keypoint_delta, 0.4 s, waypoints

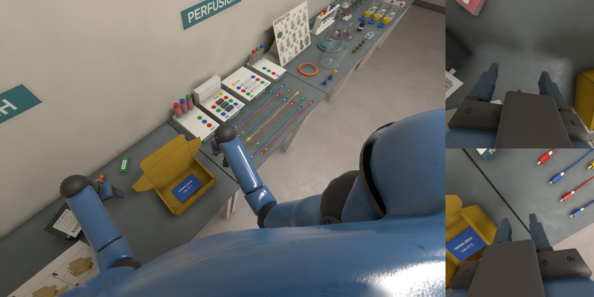R -10 766 442, -9 97 24, 94 0 33, 34. L -469 792 228, -3 99 11, 94 -1 35, 74. Base. Camera 1668, 0 86 51, 100 0 0

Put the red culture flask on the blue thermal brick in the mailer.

R500500500 L354535571518498471508496559 B500500500
